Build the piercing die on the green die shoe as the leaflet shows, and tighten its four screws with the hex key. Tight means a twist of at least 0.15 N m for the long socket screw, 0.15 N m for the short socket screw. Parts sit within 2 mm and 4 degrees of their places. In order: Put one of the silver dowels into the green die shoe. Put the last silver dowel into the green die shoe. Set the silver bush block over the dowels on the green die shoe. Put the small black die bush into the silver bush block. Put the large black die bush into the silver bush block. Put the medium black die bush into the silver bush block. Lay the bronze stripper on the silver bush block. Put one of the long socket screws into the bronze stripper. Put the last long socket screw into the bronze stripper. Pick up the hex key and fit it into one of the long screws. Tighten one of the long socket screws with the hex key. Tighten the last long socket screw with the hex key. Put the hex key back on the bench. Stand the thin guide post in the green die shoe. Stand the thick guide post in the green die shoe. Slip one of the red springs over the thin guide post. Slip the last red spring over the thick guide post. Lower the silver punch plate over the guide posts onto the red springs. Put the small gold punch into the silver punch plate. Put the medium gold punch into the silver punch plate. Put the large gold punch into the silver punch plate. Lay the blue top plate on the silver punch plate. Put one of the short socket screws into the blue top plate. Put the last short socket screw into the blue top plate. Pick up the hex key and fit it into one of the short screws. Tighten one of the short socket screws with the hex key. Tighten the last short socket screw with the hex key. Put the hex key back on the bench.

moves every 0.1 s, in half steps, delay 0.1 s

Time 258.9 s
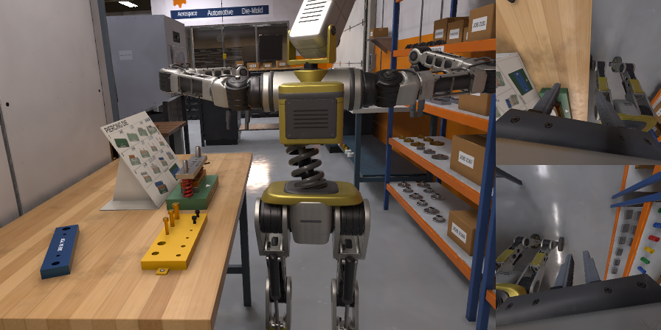C514 R653550599500600500598500519018e676513534 L486557620492597476595500468066e430506592

B501500529
L498500500 B501500535
R500500500 B500500542
B500500548
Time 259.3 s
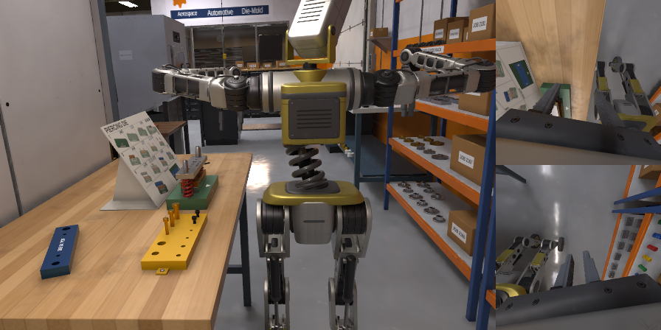C514 R647550609500600500596500528018e675513548 L478557615494597475597500477066e424506580

R498500502 B500500554
L500500498 B500500560
B500500565
B500500569
